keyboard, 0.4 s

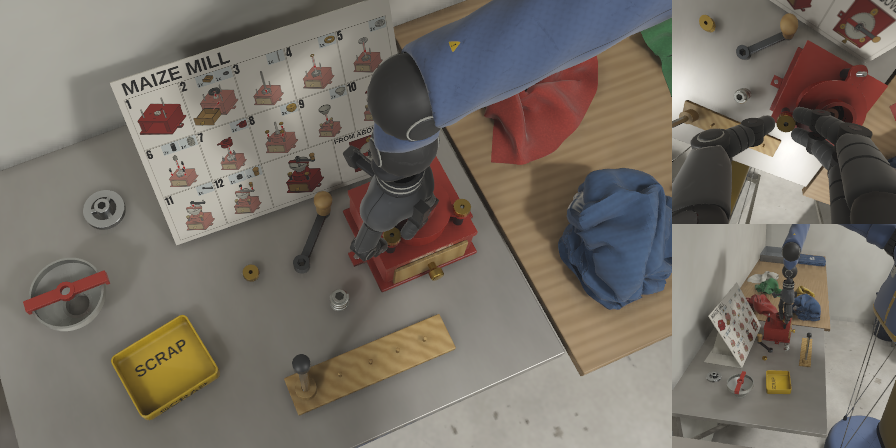R 68 1069 446, -1 100 0, 70 1 71, 22, tips 0 -23 175, 15 21 177, -15 21 178. Base. Camera 1213, -1 92 40, 100 1 0

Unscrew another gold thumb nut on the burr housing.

> a1 w2 e42 z3 thumb 0 -1 1 index 0 1 1
